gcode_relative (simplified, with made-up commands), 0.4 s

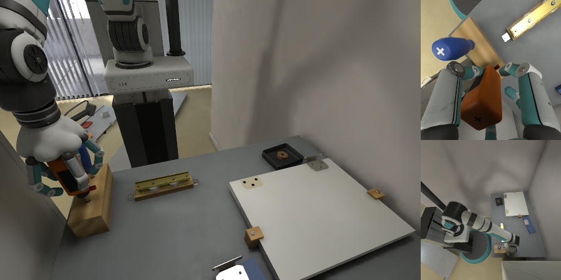R 542 -159 166, -5 -4 -100, 100 -1 -5, 60, tips 0 -38 146, 36 -11 146, 21 31 146, -23 31 147, -37 -12 147. Camera 923 31 493, -76 26 -59, 31 95 1

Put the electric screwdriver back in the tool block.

G91 G1 X0.6 Y0.3 Z40.9
